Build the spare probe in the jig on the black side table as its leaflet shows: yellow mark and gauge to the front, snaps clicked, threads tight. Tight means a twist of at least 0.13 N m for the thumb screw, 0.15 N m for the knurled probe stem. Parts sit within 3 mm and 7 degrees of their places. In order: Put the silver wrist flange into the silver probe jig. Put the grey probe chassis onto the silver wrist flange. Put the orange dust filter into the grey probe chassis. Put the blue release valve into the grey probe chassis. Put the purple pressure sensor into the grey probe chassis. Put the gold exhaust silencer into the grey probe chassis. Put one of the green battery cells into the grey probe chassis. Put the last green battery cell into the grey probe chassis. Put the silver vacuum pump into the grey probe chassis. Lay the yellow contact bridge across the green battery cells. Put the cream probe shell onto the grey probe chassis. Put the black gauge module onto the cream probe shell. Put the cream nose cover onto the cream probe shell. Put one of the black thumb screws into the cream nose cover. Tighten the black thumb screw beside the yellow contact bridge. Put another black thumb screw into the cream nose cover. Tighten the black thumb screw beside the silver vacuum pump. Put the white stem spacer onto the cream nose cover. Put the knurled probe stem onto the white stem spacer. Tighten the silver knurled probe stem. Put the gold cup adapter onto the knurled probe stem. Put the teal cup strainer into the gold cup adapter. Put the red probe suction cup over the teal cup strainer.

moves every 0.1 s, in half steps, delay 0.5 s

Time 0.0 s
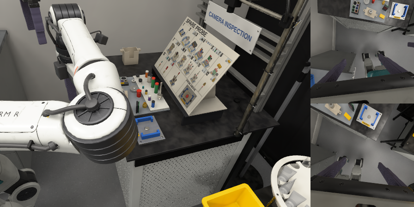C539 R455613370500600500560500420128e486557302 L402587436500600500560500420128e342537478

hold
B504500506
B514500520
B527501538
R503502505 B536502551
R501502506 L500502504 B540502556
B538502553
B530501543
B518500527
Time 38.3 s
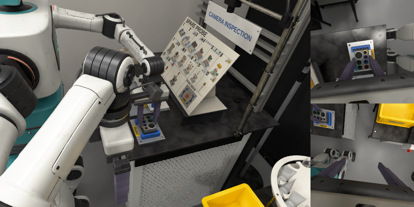C539 R485613320500600500535500406128e456570255 L506657405500600500406500466050e464583467

L500520500
L500524500
L500524500
L500526500
hold
L498524501
L498514501
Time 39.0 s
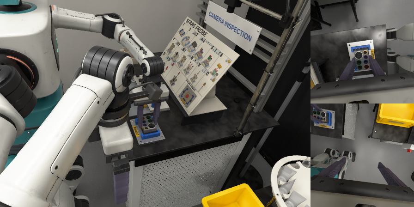C539 R485613320500600500535500406128e456570255 L506658405500600500406500466050e464583467

L498504501
L497502499
hold
hold
hold
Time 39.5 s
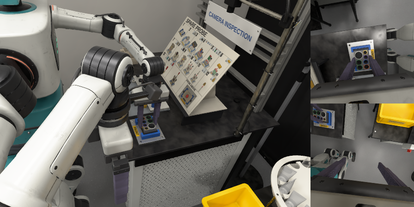C539 R485613320500600500535500406128e456570255 L506658405500600500406500466050e464583467

L497502499500500500510
L497502499500500500509
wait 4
L503498501
L503480501
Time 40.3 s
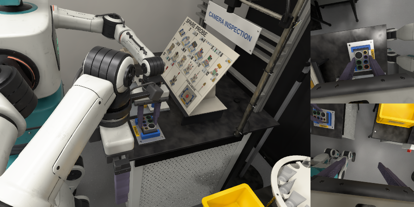C539 R485613320500600500535500406128e456570256 L506658405500600500406500466050e464583467

L500460504500502500500
L497456537500506500500
L497462572500512500500
L497472595500518500500
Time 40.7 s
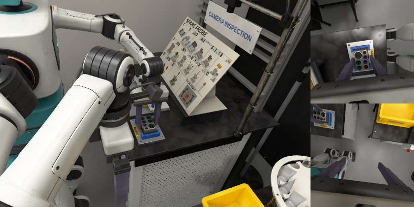C539 R485613320500600500535500406128e456570255 L505658405500600500406500466059e464583467

L495482604500524500468e461480575
L496488605501526502500
L497488604501528502500
L495490604501530502500
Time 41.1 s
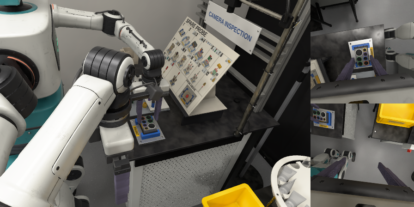C539 R485613320500600500535500406128e456570255 L505651409500600500405500468059e463580471

L496492605500530500500
L496492603500532500500
L496494603501532502500e455488541
L495494604501532502500e456490536
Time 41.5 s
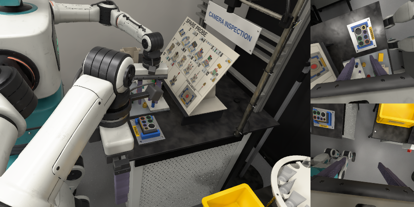C539 R485613320500600500535500406128e456570256 L505646431501600500401501484049e455576487

Re500498500 L496494605502532499500e457492533
L496496605502530499500e458490530
L496498605500528500500
L498498606500526500500
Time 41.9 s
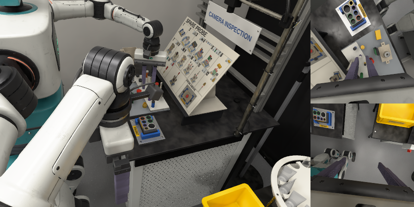C539 R485613320500600500535500406128e456570256 L504644454500600499400500508027e444575500

L495504604502524499500
L495516589502518499500
L498528571502512499500
L499532540
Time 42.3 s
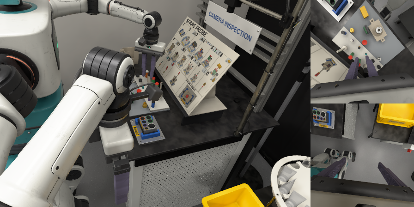C539 R485613320500600500535500406128e456570255 L504643477500600500405500532027e435573507

L498528513501502502500
L500516500
hold
hold
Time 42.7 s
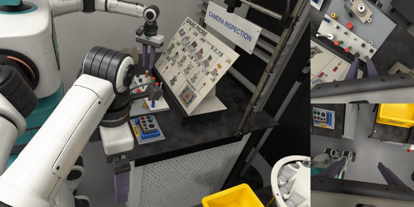C539 R485613320500600500535500406128e456570256 L503644499500600499412501548027e429574511

hold
hold
hold
hold
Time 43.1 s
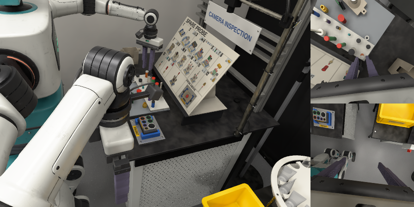C539 R485613320500600500535500406128e456570256 L503650505500600500414500550027e429576511

L500516500
L500534500
L500538500
L501530502
L500518500
hold
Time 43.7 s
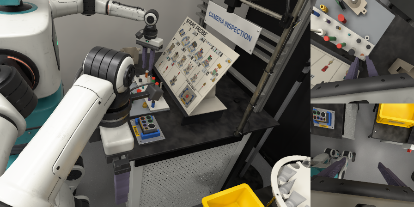C539 R485613320500600500535500406128e456570256 L503650504500600500413500550027e428576511

hold
L500500500500500500480
hold
hold
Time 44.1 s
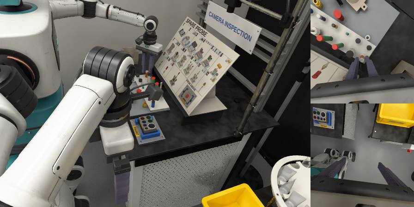C539 R485613320500600500535500406128e456570256 L503658505499600500413500550027e429579510

hold
hold
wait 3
L500480500e495484503
L501456497500498500500
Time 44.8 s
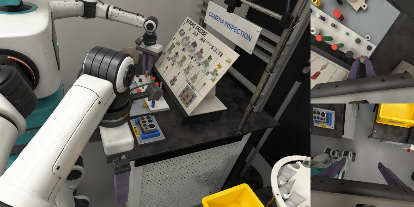C539 R485613320500600500535500406128e456570256 L503658505500600500413500550016e429580510

L500430481500492500500
L498420462500486500500
L500426437500480500500
L499444417500478500500
L498460403500476500500e523480488
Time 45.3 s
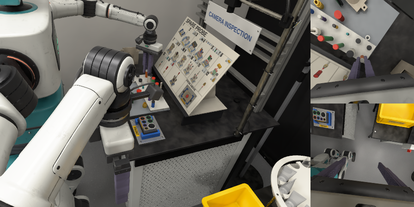C539 R485613320500600500535500406128e456570256 L503655505500600500413500550016e429578510

L497472399499472503500e530484484
L498484396498470501500e536490478
L498492396498470501500
L499494398498470501500
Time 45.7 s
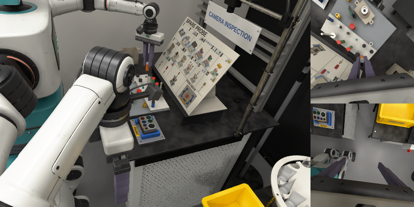C539 R485613320500600500535500406128e456570256 L503639494501600500408501539016e429573511

L498500396498470501500
L498504396498470501500
L498506396500470500500e548500459
L501510397499470498500e548498452
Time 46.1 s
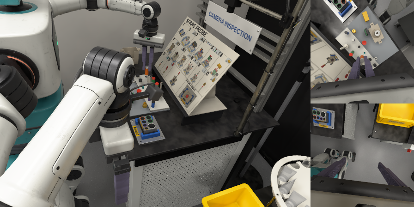C539 R485613320500600500535500406128e456570255 L502633471501600501402500518016e435569508

L500512395499472498500
L498516396498474501500
L499522398498476501500
L499528405499480498500
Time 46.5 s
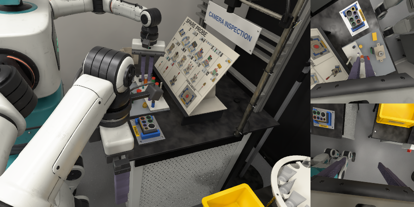C539 R485613320500600500535500406128e456570256 L501633448500600501400500495016e445570500

L498534419499486498500
L500534453
L501528486498498501500
L500516500
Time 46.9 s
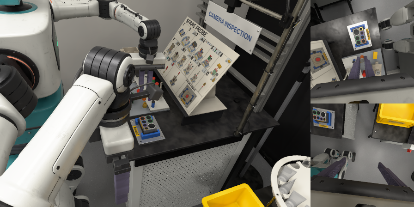C539 R485613320500600500535500406128e456570256 L501637425500600501403500475016e455570487

hold
hold
L500500500
hold
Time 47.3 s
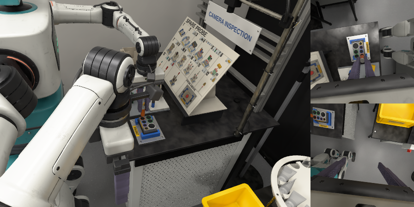C539 R485613320500600500535500406128e456570256 L500644411500600501406500466016e462575475

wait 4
L500502500
L500504500
L500508500e500498500
L500510500e500498500
L502508499
L500510500
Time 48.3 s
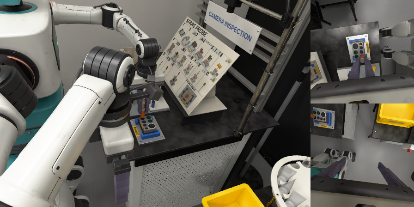C539 R485613320500600500535500406128e456570256 L500645411500600500406500466016e462576475

L500510500
L500510500
L500510500
L500510500
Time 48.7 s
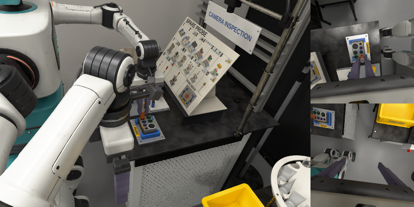C539 R485613320500600500535500406128e456570255 L500646411500600500406500466016e462576475

L500510500
L500510500
L500508500
hold
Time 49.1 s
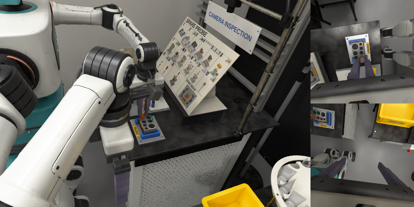C539 R485613320500600500535500406128e456570255 L500649411500600500406500466016e462577475

hold
L500502500
L500500500499500498510
L500500500499500498509
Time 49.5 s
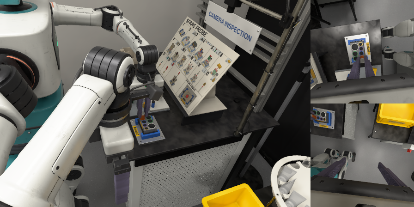C539 R485613320500600500535500406128e456570255 L500651411500600500406500466016e462578475

hold
hold
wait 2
L500496500
L500480500
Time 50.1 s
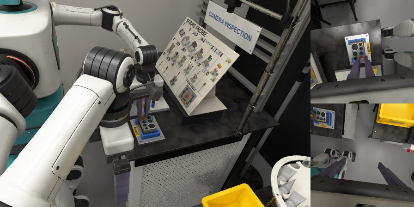C539 R485613320500600500535500406128e456570255 L500651411500600500406500466016e461578476

L503462505
L513462537
L525474569
L534492592
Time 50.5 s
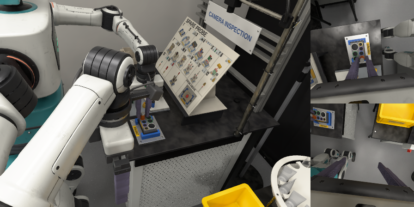C539 R485613320500600500535500406128e456570255 L500651411500600500406500466025e461578476

L536508602
L534520596e477502535
L531528582e484502524
L517530548e491506512
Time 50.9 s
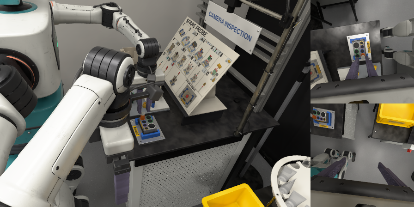C539 R485613320500600500535500406128e456570255 L502645414501600500406501466025e461575478

L505526516e498516501
L500516500e502512496
Le500500500
hold
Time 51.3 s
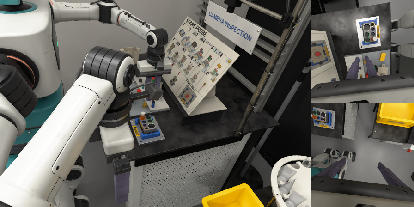C539 R485613320500600500535500406128e456570255 L509646435500600499406500466025e455575487

hold
hold
hold
hold
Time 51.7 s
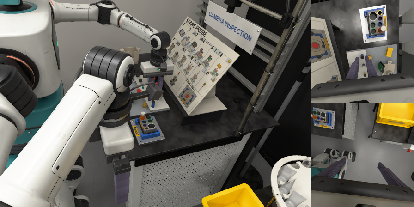C539 R485613320500600500535500406128e456570255 L512651441500600499406500466025e454577489

L500516500
L500534500
L500538500
L500530500
L500516500
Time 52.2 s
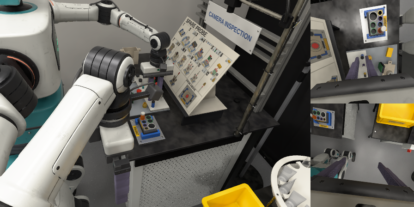C539 R485613320500600500535500406128e456570256 L512651441500600500406500466025e454577489

hold
hold
L500500500500500500482
hold
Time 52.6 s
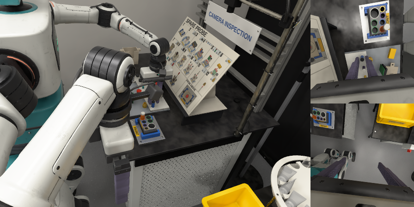C539 R485613320500600500535500406128e456570256 L512657441500600500406500466025e454580488

hold
hold
hold
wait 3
L500480500
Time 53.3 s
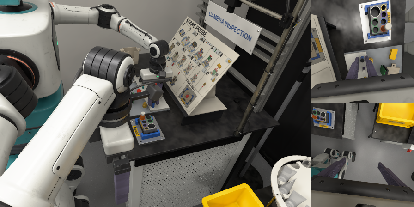C539 R485613320500600500535500406128e456570256 L512659441500600500406500466025e454581488

L497460495
L491444466
L484440435
L479442415
L476446405501500502500e534468452
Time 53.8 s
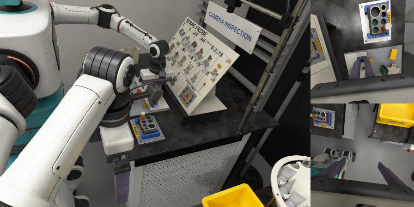C539 R485613320500600500535500406128e456570256 L512658441500600500406500466014e454581488

L475454401
L474468403
L480502424
L487536452
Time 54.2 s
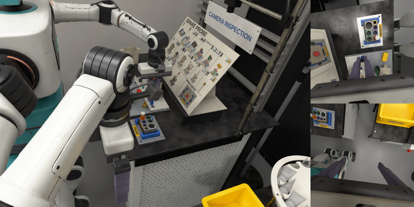C539 R485613320500600500535500406128e456570256 L509646431501600500406501466014e456576486

L496544477
L500534496
L500516500
L500504500
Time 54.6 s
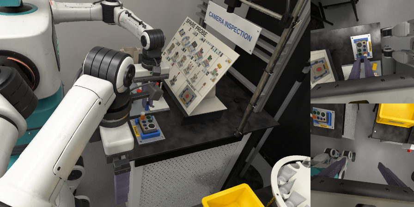C539 R485613320500600500535500406128e456570256 L503638410500600501406500466014e462571475

hold
hold
hold
hold
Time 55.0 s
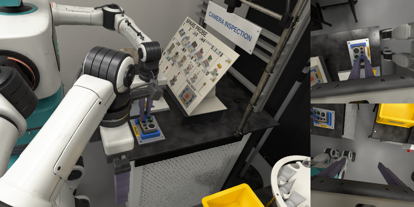C539 R485613320500600500535500406128e456570256 L502646406500600500406500466014e464575470

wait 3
L500502500
L500504500
L500508500
L500510500
L500510500
L500510500
L500510500
L500512500
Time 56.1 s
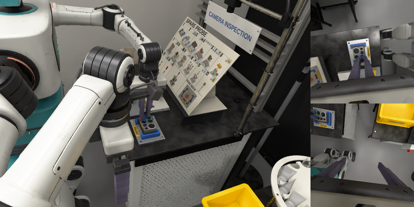C539 R485613320500600500535500406128e456570256 L502646406500600500406500466014e464576471

L500512500
L500510500
L500508500
L500510500
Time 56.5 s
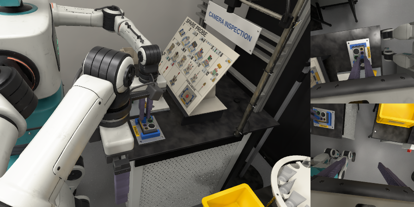C539 R485613320500600500535500406128e456570256 L502648406500600500406500466014e464577470

L500508500
L500500500
hold
hold
